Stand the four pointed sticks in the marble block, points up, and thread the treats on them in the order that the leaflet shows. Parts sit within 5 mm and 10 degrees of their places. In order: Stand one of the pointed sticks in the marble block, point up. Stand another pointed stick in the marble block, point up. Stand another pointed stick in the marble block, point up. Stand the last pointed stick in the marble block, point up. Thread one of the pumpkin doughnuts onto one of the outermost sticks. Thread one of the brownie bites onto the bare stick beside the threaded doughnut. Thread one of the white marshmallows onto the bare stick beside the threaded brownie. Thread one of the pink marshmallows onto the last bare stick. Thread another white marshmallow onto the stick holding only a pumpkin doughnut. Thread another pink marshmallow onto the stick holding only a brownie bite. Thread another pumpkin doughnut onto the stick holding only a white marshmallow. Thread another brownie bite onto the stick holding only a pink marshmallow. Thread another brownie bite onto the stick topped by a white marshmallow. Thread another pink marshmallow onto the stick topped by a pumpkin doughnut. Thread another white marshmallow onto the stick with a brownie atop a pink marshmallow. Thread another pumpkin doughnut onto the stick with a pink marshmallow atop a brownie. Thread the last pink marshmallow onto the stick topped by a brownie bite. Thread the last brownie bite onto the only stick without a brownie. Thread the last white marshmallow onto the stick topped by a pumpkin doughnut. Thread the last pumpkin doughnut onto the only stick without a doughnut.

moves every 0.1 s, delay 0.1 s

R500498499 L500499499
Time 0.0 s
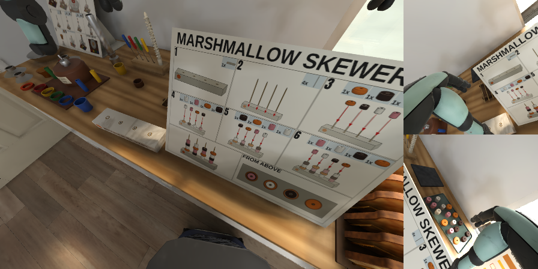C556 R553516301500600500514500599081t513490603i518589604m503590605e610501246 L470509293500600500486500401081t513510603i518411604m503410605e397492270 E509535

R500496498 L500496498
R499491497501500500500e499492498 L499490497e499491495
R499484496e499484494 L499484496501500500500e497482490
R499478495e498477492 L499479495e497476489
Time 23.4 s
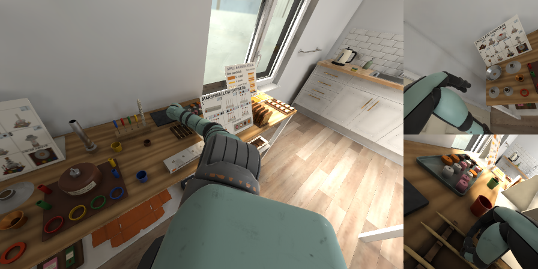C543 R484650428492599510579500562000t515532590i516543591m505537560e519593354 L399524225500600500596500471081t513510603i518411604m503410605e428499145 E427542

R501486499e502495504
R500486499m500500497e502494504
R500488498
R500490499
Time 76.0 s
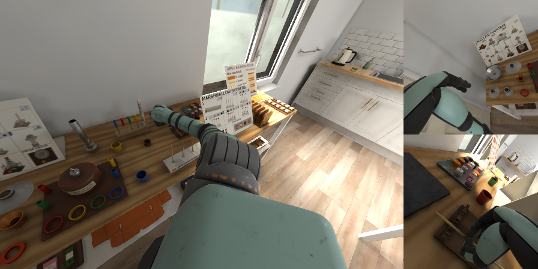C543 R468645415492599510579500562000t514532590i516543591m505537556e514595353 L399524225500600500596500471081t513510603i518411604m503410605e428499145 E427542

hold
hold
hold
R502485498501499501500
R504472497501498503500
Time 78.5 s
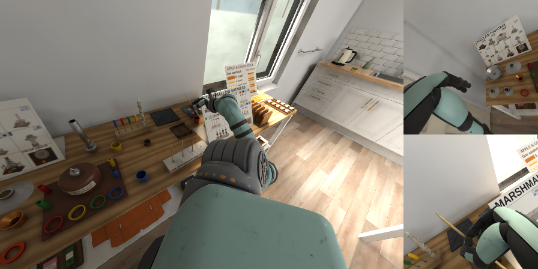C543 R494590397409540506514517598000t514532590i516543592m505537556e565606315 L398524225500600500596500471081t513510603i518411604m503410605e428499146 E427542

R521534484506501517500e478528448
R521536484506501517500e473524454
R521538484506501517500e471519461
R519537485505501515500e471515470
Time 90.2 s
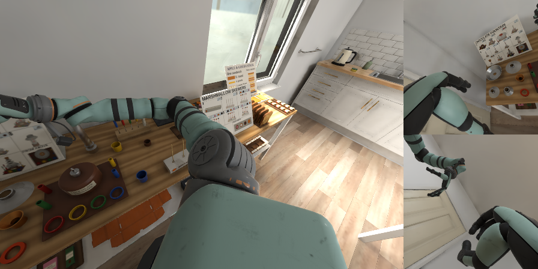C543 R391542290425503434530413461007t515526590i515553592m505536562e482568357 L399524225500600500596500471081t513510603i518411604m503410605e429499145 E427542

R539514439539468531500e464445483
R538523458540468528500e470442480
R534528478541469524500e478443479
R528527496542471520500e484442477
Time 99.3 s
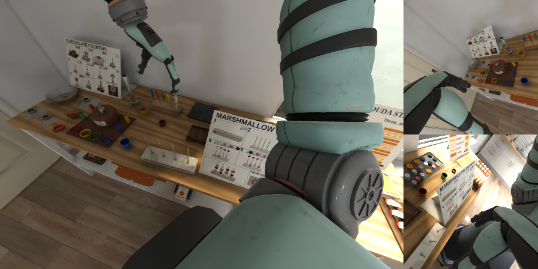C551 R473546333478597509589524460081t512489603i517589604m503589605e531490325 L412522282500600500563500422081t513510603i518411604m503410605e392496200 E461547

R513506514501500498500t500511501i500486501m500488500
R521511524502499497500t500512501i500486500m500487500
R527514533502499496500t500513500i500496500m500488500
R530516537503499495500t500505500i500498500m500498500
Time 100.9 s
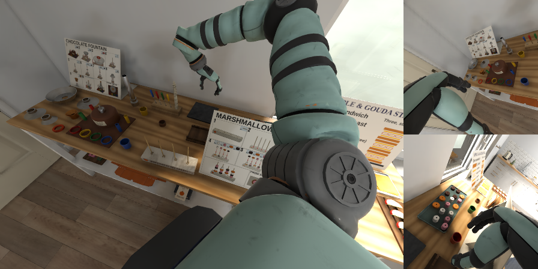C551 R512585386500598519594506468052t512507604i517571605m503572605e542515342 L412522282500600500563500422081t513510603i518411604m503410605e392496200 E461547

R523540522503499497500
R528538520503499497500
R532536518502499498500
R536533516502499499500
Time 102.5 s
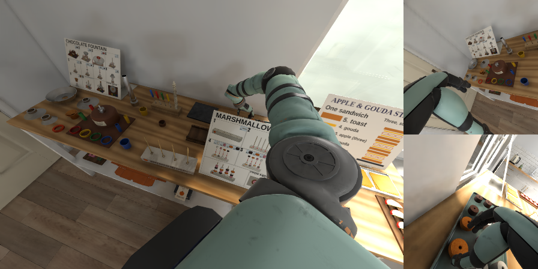C551 R571639407508597524595500470052t512507604i517571605m503572605e558551347 L411522282500600500563500422081t513510603i518411604m503410605e391497200 E461547

hold
hold
hold
R499498499
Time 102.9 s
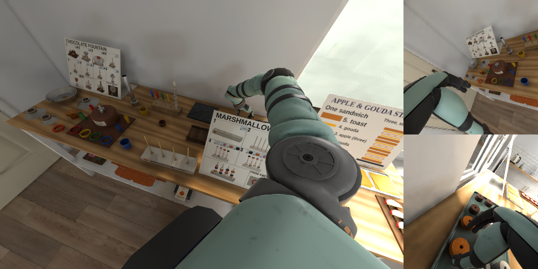C551 R571640407508597524595500470052t512507604i517571605m503572605e558552347 L411522282500600500563500422081t513510603i518411604m503410605e391497200 E461547

R498497499
hold
hold
hold
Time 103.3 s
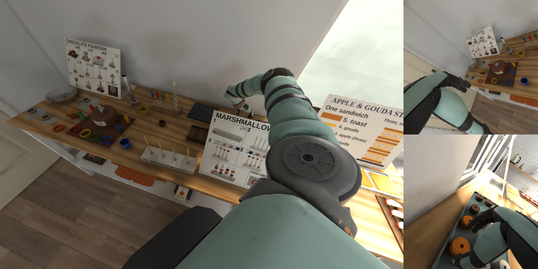C551 R571639407508597524595500470052t512507604i517571605m503572605e558551347 L411522282500600500563500422081t513510603i518411604m503410605e391496200 E461547

R501505497t500505500i500495500m500495500
R501512496
R501514497i500495500m500495500
R501513497t500504500i500495500m500495500
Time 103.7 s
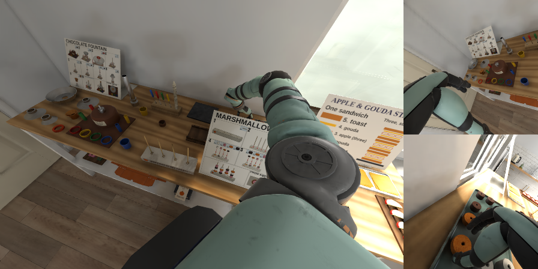C551 R571643407508597524595500470044t513511605i517567605m503568605e558554347 L411522282500600500563500422081t513510603i518411604m503410605e391496200 E461547

R500509498t500504500i500495500m500495500
R500504499t500504500i500495500m500495500
R500500498t500504500i500495500m500495500
Rt500504500i500495500
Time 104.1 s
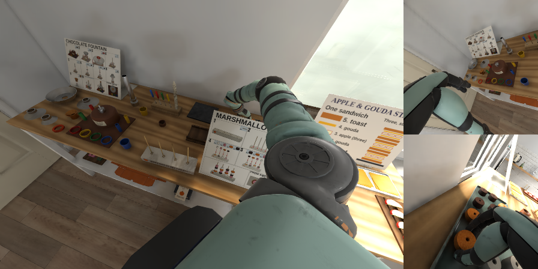C551 R572647407508597524595500470035t513515605i517562605m504563605e556558347 L411522282500600500563500422081t513510603i518411604m503410605e391497200 E461547

Rt500499500i501500500m500496501
Ri500501500m500496501
Rt500502499i500498499m500501500
R500498499t501508499i500495499m500500499
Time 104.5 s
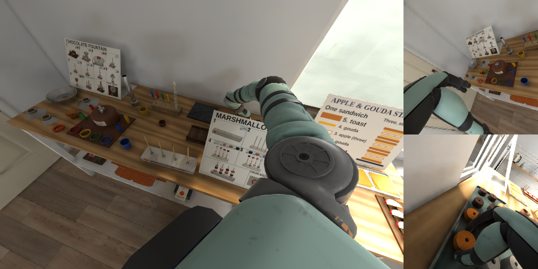C551 R571647407508597524595500470035t512514605i518562606m504560605e556558347 L411522283500600500563500422081t513510603i518411604m503410605e391497200 E461547

R500488499t501512498i500492499m500499499
R498477500t501513498i500492499m500497499
R485473502501498501500t501510499
R470475504500497500500t501508499i500493499
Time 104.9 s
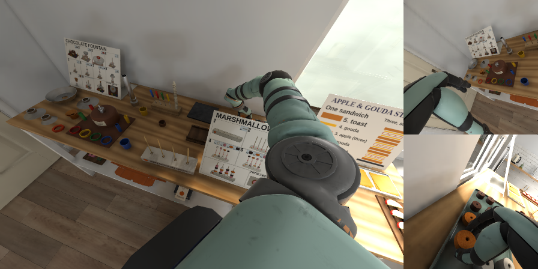C551 R570641407508597525595500470030t513517604i518560605m504560605e558553347 L411522282500600500563500422081t513510603i518411604m503410605e391496200 E461547

R458483506500497500500t501506499i499494499m500498500
R451492508500497500500
R449496508500496500500
R448495507501495500500
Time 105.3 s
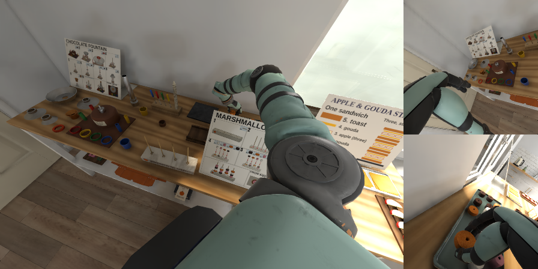C551 R551636410506597525597500475029t513518604i517559605m504560605e549551349 L411522283500600500563500422081t513510603i518411604m503410605e391497200 E461547

R448493503501494500500
R449492497501493500500
R449490492501490501500t500507499i500494499m500497500
R451489487501488501500
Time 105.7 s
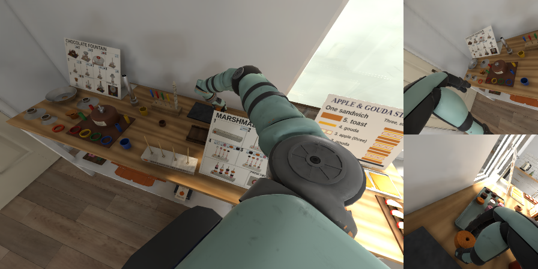C551 R528634411504596526599500485029t513518604i517559605m504559605e536552349 L412522282500600500563500422081t513510603i518411604m503410605e392496200 E461547

R453488481501486500500
R456486476501485500500t501509498i500493498m500498499
R459485472500484501500t501511498i500493498
R461485468500482501500i500492498m500497499
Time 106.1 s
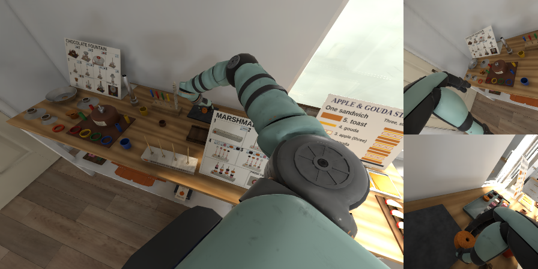C551 R508629403497596528600501507028t512518604i517558605m504558605e530544348 L412522282500600500563500422081t513510603i518411604m503410605e392496200 E461547

R463484466501482501500
R464484466501482500500
R465484465500482500500
R466484464500482500500
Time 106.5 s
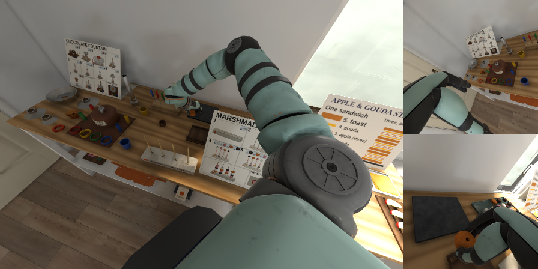C551 R491622388489596527594501535027t512518604i518558605m504558605e526534347 L412522282500600500563500422081t513510603i518411604m503410605e392496200 E461547

R467483463500482501500
R468483462500483501500
R469483462500482500500
R470483461500482500500
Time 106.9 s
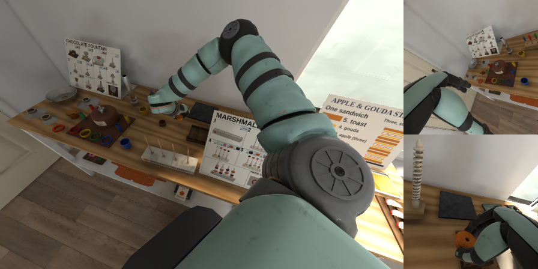C551 R476615372481595524581501559027t512519604i518558605m504558605e521526344 L412522282500600500563500422081t513510603i518411604m503410605e392496200 E461547

R471483460501482501500
R472483460501482501500
R472484461500482500500
R473484462500483500500
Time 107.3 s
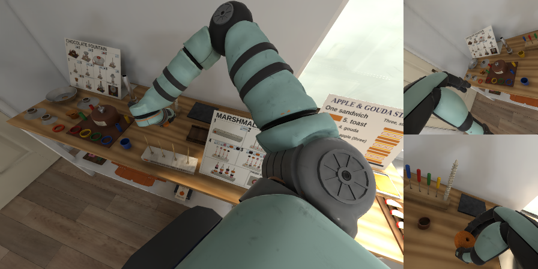C551 R463608354474595519561500579027t512519604i518558605m504558605e514520339 L412522282500600500563500422081t513510603i518411604m503410605e392496200 E461547

R478486468500486500500t501508499i500494499m500498499
R484489476500489500500t501507499i500495499m500499499
R492494487500494501500
hold
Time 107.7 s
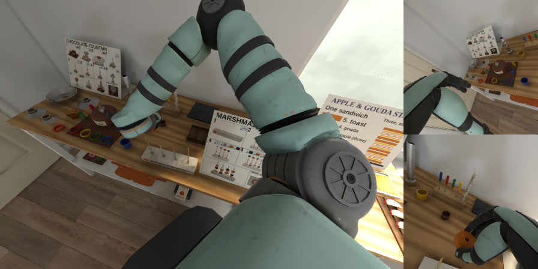C551 R454603342471595515545500589027t512518604i518558605m504558605e508515334 L412522282500600500563500422081t513510603i518411604m503410605e392496200 E461547

hold
hold
hold
R501498499
hold
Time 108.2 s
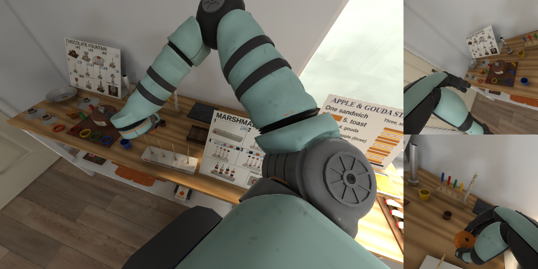C551 R453603342471594514544500590027t512518604i518558605m504558604e508515334 L412522282500600500563500422081t513510603i518411604m503410605e392496200 E461547

R502499499
hold
hold
hold
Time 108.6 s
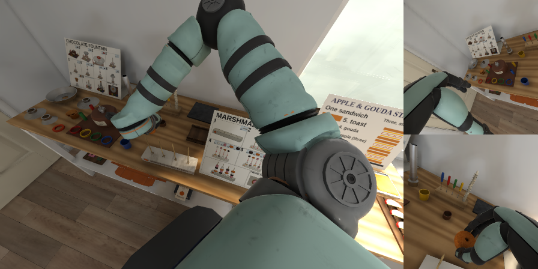C551 R454603341471594514544500590027t512518604i518558605m504558604e508515334 L412522282500600500563500422081t513510603i518411604m503410605e392496200 E461547

R493499495
R485500491
R485502491
R488503493
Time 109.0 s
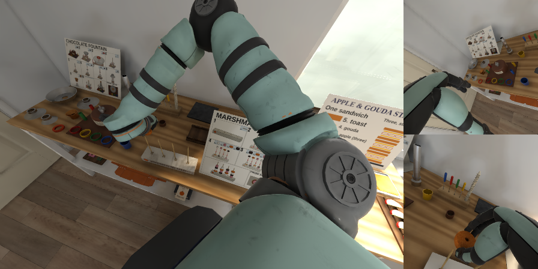C551 R449604339471595514545500590027t512518604i518558605m504558604e505516333 L412522282500600500563500422081t513510603i518411604m503410605e392496200 E461547

R494504496t502507499
R500505499
R502505500
R502507499m500499500
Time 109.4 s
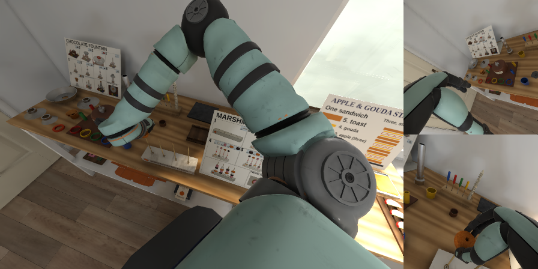C551 R447607338471595514545500590028t513518604i518558605m504558604e501518332 L412522282500600500563500422081t513510603i518411604m503410605e392496200 E461547

R501514499
R501521499
R502529499
R502534499
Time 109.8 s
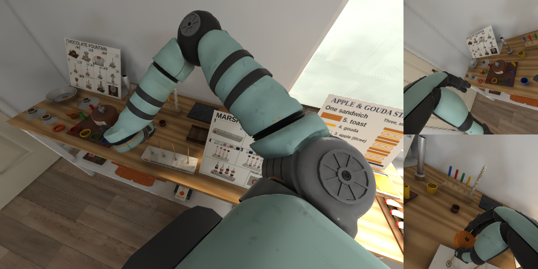C551 R447615338471595514544500590028t513518604i518558605m504558605e499523332 L412522282500600500563500422081t513510603i518411604m503410605e392496200 E461547

R502536499
R502536499t501509498i499494498
R502533499t501510498i499493498m500498499
R502528499t501511498
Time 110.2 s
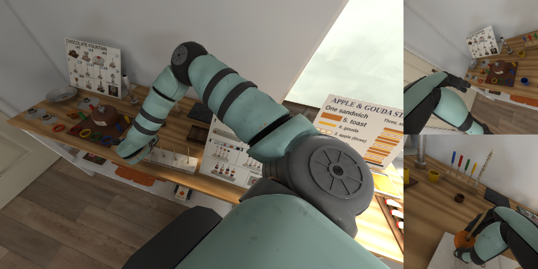C551 R447631338471595514545500590027t513518604i518558605m504558605e494535332 L412522282500600500563500422081t513510603i518411604m503410605e392496200 E461547

R502520499i500492498
R502512499m500498500
R502505499t500506499i500494499m500499500
hold
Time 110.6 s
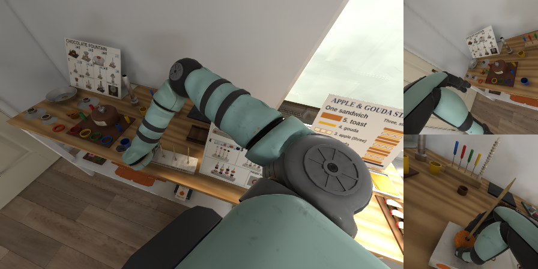C551 R448640337471595514545500590027t513519604i518558605m504558605e493543332 L412522282500600500563500422081t513510603i518411604m503410605e392496200 E461547

hold
hold
hold
R501499500t500503500i500497500m500499500
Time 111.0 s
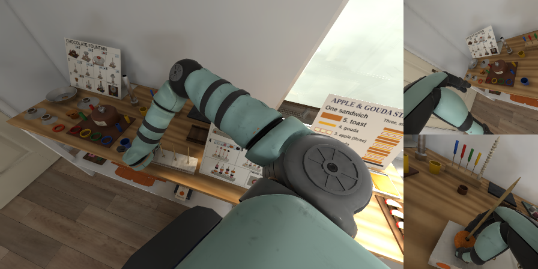C551 R448640337471594514544500590027t513518604i518558605m504558605e493544332 L412522282500600500563500422081t513510603i518411604m503410605e392496200 E461547

R501500500t500501500i500499500m500499500
Rt500499500i500501500m500501500
R501498499t500499500i500502500m500502500
R501490499t500498500i500503500m500503500
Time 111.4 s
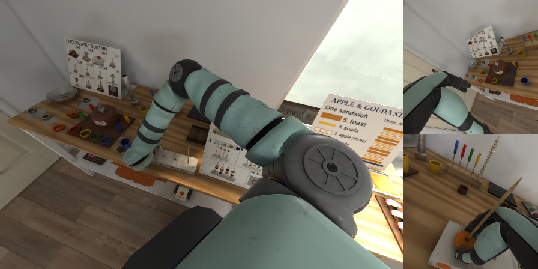C551 R448640337471594514544500590030t512516605i518559606m504559605e492544332 L412522282500600500563500422081t513510603i518411604m503410605e392496200 E461547

R501479500t500498500i500503500m500503500
R502466500t500493499i500508499m500508500
R502455499t500494500i500507500
R502448499t500496500
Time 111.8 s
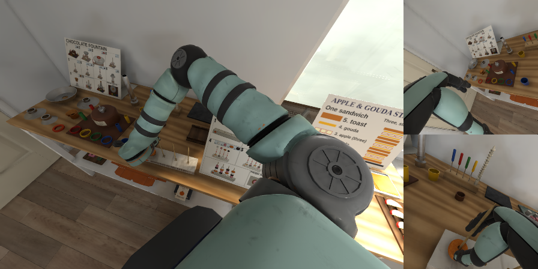C551 R448629337470594514544500590040t512512604i518565605m504565605e494537332 L412522282500600500563500422081t513510603i518411604m503410605e392496200 E461547

R503445500
R507446504500503499500
R514451510500506499500
R526462520500511500500e531477507
